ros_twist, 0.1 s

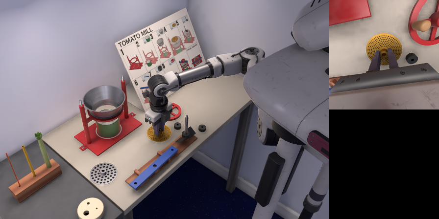R 656 145 837, 0 0 -100, 28 -96 0, 21. Base. Camera -165 674 1802, 62 -42 -66, -56 -83 0

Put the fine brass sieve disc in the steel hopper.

twist: {linear: {x: 0.003, y: 0.004, z: 0.127}, angular: {x: 0.00, y: 0.00, z: 0.00}}
gripper: {position: 0.000}
cmd_vel: {linear: {x: 0.000, y: 0.000}, angular: {z: 0.00}}
